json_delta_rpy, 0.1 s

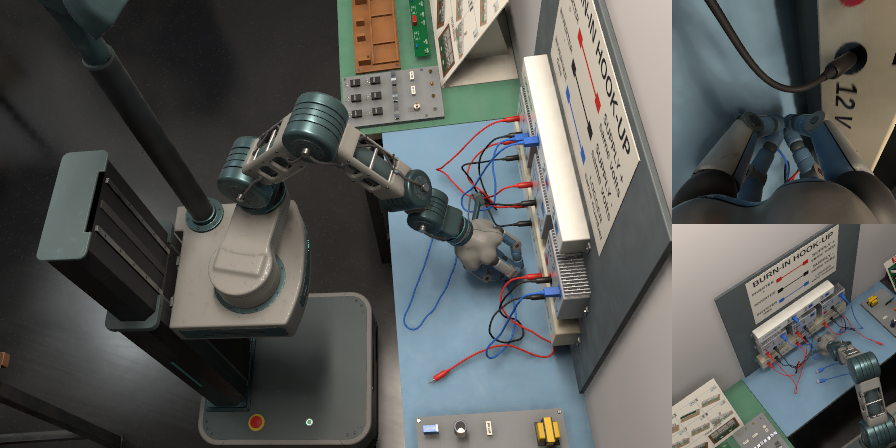R 614 28 37, 64 -15 -75, 35 -82 46, 1, tips 0 -10 159, 11 0 159, 0 10 159, -12 0 158. Base. Camera 469 -579 1377, -15 48 -87, 99 3 -16

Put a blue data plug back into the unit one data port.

{"arm": {"position": {"x": 1.0, "y": 0.6, "z": -3.0}, "rotation": {"roll": 0.0, "pitch": 0.1, "yaw": -0.5}, "grip": 0.00}}
